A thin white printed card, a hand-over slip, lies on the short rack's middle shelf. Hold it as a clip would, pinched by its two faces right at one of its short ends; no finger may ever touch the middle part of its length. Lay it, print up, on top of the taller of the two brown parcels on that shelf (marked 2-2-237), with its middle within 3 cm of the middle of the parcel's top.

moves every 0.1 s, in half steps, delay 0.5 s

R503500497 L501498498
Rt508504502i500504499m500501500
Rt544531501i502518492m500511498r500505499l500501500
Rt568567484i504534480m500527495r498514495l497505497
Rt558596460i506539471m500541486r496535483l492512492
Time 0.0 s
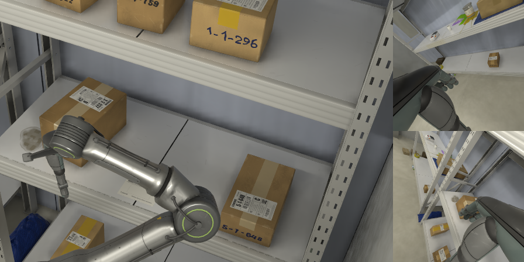C542 R438773509500600500461500592114t518487647i525624648m505625649r485625645l467623622e523759470 L198837506500600500539500408114t518513647i525376648m505376649r485375645l467377622e211837417

Rt510601445i505527477m501542476r495538476l488519484
Rt478571457m501522485r497523484l489519481
Rt478532482m500512489r498510490l495507493
Rt489508497i499502498m500503496r499505495l498502497
Rt497490508i492475520m499472518r500491507l500496503
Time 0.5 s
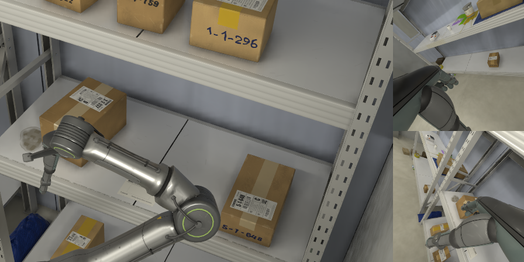C542 R438773509500600500461500592096t578534641i528649636m505646646r484636641l465625621e523760471 L198837506500600500539500408114t518513647i525376648m505376649r485375645l467377622e211837417

Rt491474515i489434532m499414521r503436524l503470518
Rt479458512i491404524m501383480r507390497l513425509
Rt464449499i497427507m503412444r508400449l518411472
Rt468459491i500465497m502463447r505449439l513442448
Rt479476493i500494499l509482458
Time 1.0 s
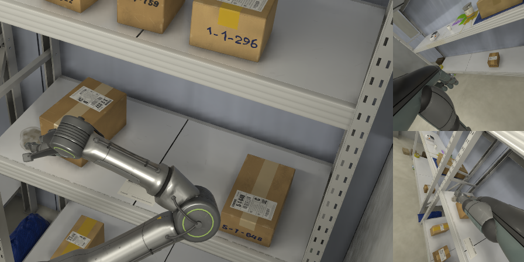C542 R438773509500600500461500592035t571620592i531666622m505678626r479670619l453642606e523760471 L198837506500600500539500408114t518513647i525376648m505376649r485375645l467377622e211837417

Rt491493495i500496499m501499494r500499490
Rt498498498i500497499r500500497l501500495
R501496498t498498499i500496499m500500499r500500498e499494496 L501494498
R501486498t498498499i501496499e499484496 L501484498e501488504
R501470498e499470498 L501470498e501474504
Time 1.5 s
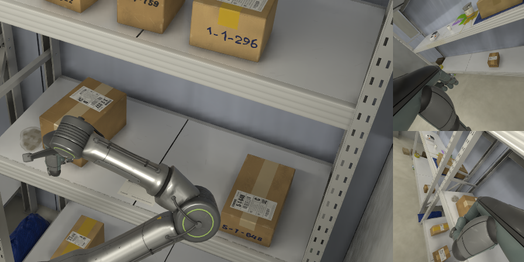C542 R438773509500600500461500592000t533558600i520564650m507552592r488548584l472546580e523760471 L198837506500600500539500408114t518513647i525376648m505376649r485375645l467377622e211837417

R503454497t499499499e499454496 L501454498e501458504
R503442497e499428469 L501440498e502446506
R501432498e496412445 L501430498e500440508
R501434498e495418458 L499432498e500440508
R501438496e498432480 L499438498e502444506
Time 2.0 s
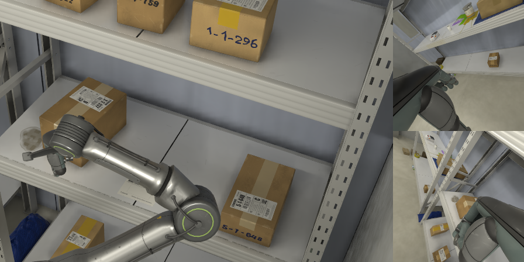C542 R438772509500600500461500592000t526553596i520558649m507552589r488548579l473546571e523759470 L198836506500600500539500408114t518513647i525376648m505376649r485375645l467377622e211837417

R501444498e499444498 L499444498e501448504
R502446499e499444498 L502446499e501448504
R502446499e499444496 L502444499e501448504
R501448498e500448506 L501446498e501450504
R501446496e499446504 L501444498e501448504
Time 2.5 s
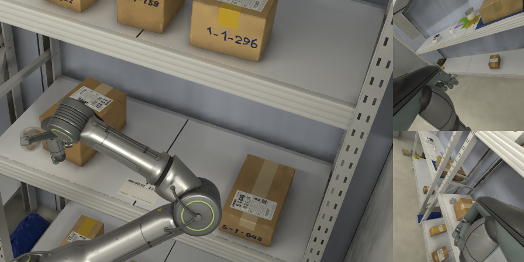C542 R438760509500600499461501592000t525553596i521557648m507552589r488548579l474546571e523745463 L198823505500600500539500408114t518513647i525376648m505376649r485375645l467377622e210826418

R501444498e500442500 L501442498e501446504
R501444498e499444504 L501444498e501448504
R503444497e500446506 L501444498e501446502
R503450497e501458525 L501448498e502450501
R503460497e502478554 L501458498e502458499
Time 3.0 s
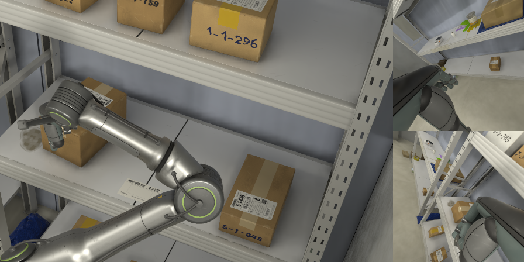C542 R438749509500600499461500592000t525553596i521557648m507552589r488548579l474546571e523734463 L198812506500600500539500408114t518513647i525376648m505376649r485375645l467377622e210815418

R503476497e502490547 L501474498
R502488499e501496529
Re499498504
hold
hold
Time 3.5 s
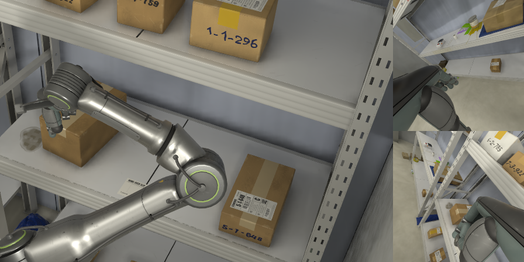C542 R438738509500600500461500592000t525553596i521557648m507552589r488548579l474546571e523723464 L198801506500600500539500408114t518513647i525376648m505376649r485375645l467377622e210804417

hold
R503500497
R505504503501502498500
R512520519503508491500
R522536537505514482500
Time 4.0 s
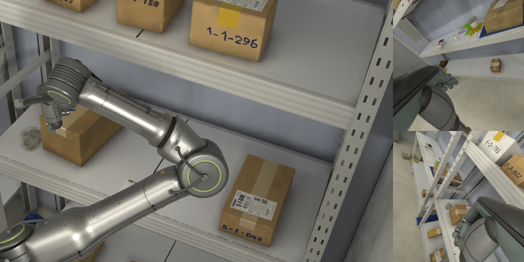C542 R438736509500600500461500592000t525553596i521557648m507552589r488548579l474546571e523722470 L198800506500600500539500408114t518513647i525376648m505376649r485375645l467377622e211800417

R531552553504520472500
R540560563504522465500
R545566566505524463500
R547568565505524463500
R549572564505522463500
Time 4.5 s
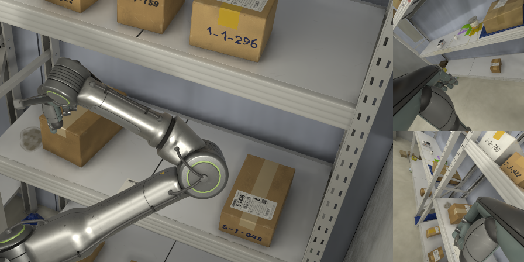C542 R439738511503600500463501593000t525553596i521557648m507552589r488548579l474546571e523721468 L198799506500600500539500408114t518513647i525376648m505376649r485375645l467377622e211800417

R553574563505520463500
R554576561508518464500
R556578560508518466500
R556580560509516468500 L501496498
R557586562510514472500
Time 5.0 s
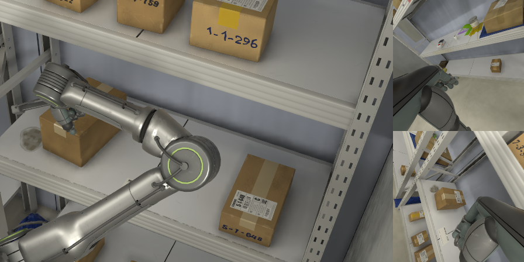C542 R448750525526596499479506598000t525552596i521557648m507552589r488548579l474546571e517707459 L198799505500600500539500408114t518513647i525376648m505376649r485375645l467377622e211800417

R555592565513510475500
R556600566516508483500
R557608568520506490500
R559616570524504497500
R562626571529504506500
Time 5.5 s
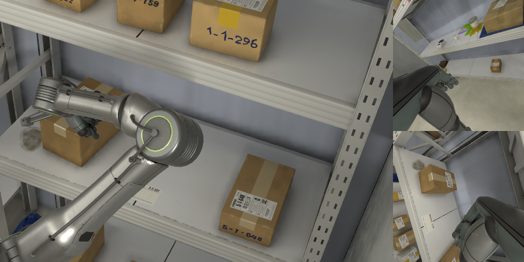C542 R460766538549587497494506600000t525552596i521557648m507552589r488548579l474546571e506696463 L198799506500600500539500408114t518513647i525376648m505376649r485375645l467377622e211800417

R562632571532504515500
R561626563534504523500
R561618555535504527500
R555604544534506529500e591648497
R550590533532506528500e573628486
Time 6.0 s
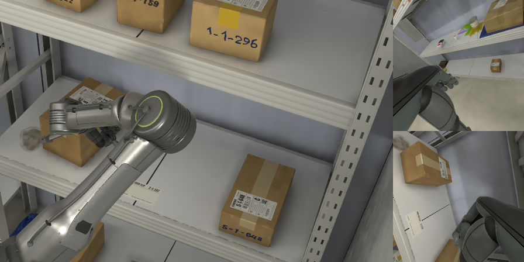C542 R471787553557582504500495600000t525552596i521557648m507552589r488548579l474546571e502699479 L198799506500600500539500408114t518513647i525376648m505376649r485375645l467377622e211800417

R544576522529506527500e544584486
R545566517528506523500e536568483
R546562513526506523500e545590469
R547562509525508521500e558628451
R547564504525508521500e559650440
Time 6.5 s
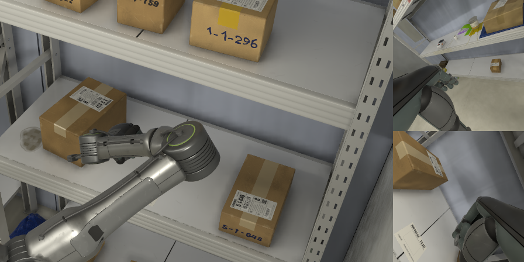C542 R482812566544588520506474596000t525552596i521557648m507552589r488548579l474546571e518726486 L198799506500600500539500408114t518513647i525376648m505376649r485375645l467377622e210800417

R551568501525508521500e551658434
R548568500525508521500e542656433
R543572497525510520500
R536572493522510518500
R525552492
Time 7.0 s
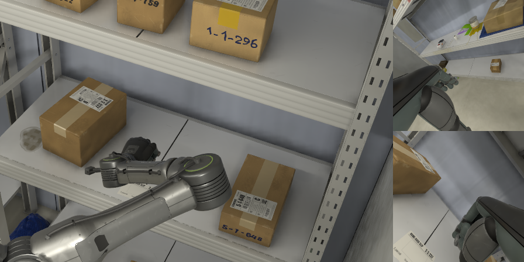C542 R490827571530589535517459590000t525552596i521557648m507552589r488548579l474546571e528745482 L198799506500600500539500408114t518513647i525376648m505376649r485375645l467377622e211800417

R513528494509504508500
hold
R499500498502500501500
hold
hold
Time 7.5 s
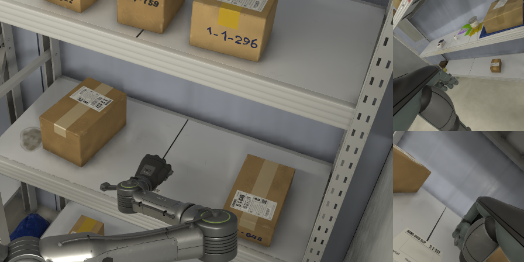C542 R498841572520586547529449581000t525552596i521557648m507552589r488548579l474546571e536776468 L198799506500600500539500408114t518513647i525376648m505376649r485375645l467377622e211800417

hold
hold
R501496496
R501494496
hold
R501494496
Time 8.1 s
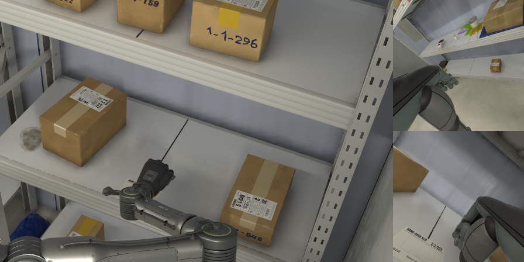C542 R499844572519585550530447579000t525552596i521557648m507552589r488548579l474546571e537783464 L198799506500600500539500408114t518513647i525376648m505376649r485375645l467377622e211800417

hold
hold
hold
R505518503
R507540508500502500500
R510564512
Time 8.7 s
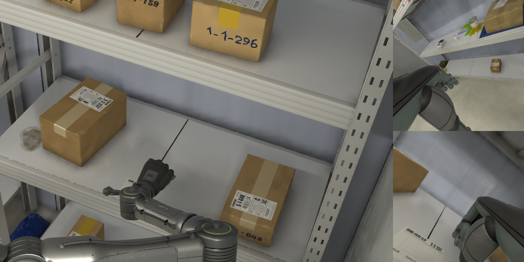C542 R499843572519585550530447579000t525552596i521557648m507552589r488548579l474546571e537782465 L198799506500600500539500408114t518513647i525376648m505376649r485375645l467377622e211800417

R511576515
R510572512500502500500
R507560508
R502542501502500499500
R501526498502496499500
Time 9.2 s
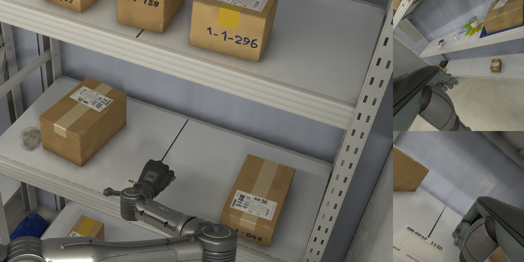C542 R500846573519585549530447579000t525552596i521557648m507552589r488548579l474546571e536787463 L198799506500600500539500408114t518513647i525376648m505376649r485375645l467377622e211800417

R498512488502490499500
R495508478500486500500
R489508466498486501500
R485506452498488501500
R479504439498498501500i500494498
